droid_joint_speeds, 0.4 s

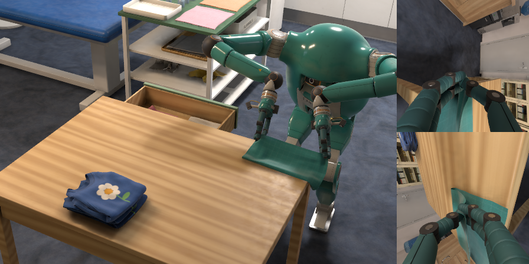R joints 125 65 -86 122 42 -73 -85, 622 -91 832, 78 10 -61, -62 0 -79, 0, tips 0 -4 146, 12 0 146, -12 5 148. L joints 139 57 -103 117 -129 94 104, 617 161 831, 73 37 -58, 63 -1 78, 0, tips 0 2 145, 12 -3 147, -12 -4 148. Torso joints 270. Base. Camera 2281 456 1978, -75 -36 -55, -45 89 2

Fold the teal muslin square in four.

[-0.04, 0.00, -0.01, 0.06, -0.09, -0.03, 0.08, 1.00, 0.000, 0.000, 0.000, 0.000, 0.000, 0.000, 0.000, 0.000, 0.000, -0.03, -0.01, -0.02, 0.06, -0.07, 0.04, 0.09, 1.00, 0.000, 0.000, 0.000, 0.000, 0.000, 0.000, 0.000, 0.000, 0.000, 0.000, 0.000, 0.000, 0.000]
